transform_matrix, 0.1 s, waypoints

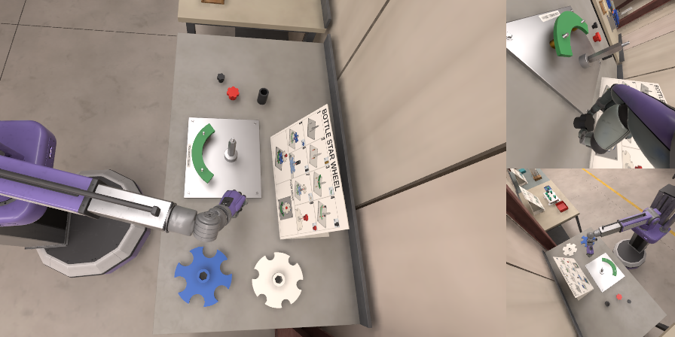R 779 -125 85, 41 -13 -90, 30 95 -1, 9, tips 15 25 122, 16 66 123, 7 32 71, -8 28 66, -17 31 57. Base. Camera 702 -308 1054, 14 31 -94, 99 -9 12
matrix: -0.863 0.299 0.408 0.779 0.267 0.954 -0.134 -0.125 -0.429 -0.007 -0.903 0.085; gripper: 0.009; thumb: 0.015 0.025 0.122; index: 0.016 0.066 0.123; middle: 0.007 0.032 0.071; ring: -0.008 0.028 0.066; little: -0.017 0.031 0.057
base: 0.000 0.000 0.000

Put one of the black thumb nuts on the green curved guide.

matrix: -0.897 0.146 0.418 0.750 0.132 0.989 -0.063 -0.086 -0.422 -0.001 -0.906 0.099; gripper: 0.000; thumb: 0.016 0.038 0.118; index: 0.017 0.054 0.120; middle: 0.007 0.032 0.070; ring: -0.008 0.028 0.063; little: -0.016 0.031 0.058
